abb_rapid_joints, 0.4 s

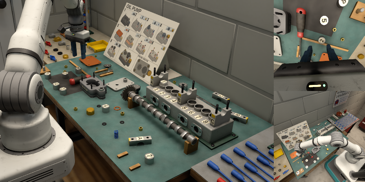R joints -51 46 79 -1 55 29, 466 491 95, 0 -1 -100, -37 93 -1, 44. Torso joints 482. Base. Camera -136 -857 709, 50 72 -48, 83 -56 1
MoveAbsJ [-50.6,46.2,79.2,-0.6,55.0,29.3], vmax, fine, tool0;
g_MoveTo 43.8;
Set_torso [482.5];
Set_base [0.0,0.0,0.0];

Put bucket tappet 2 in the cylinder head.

MoveAbsJ [-51.1,48.8,78.4,-0.3,53.5,27.8], vmax, fine, tool0;
Set_base [0.1,0.0,0.0];
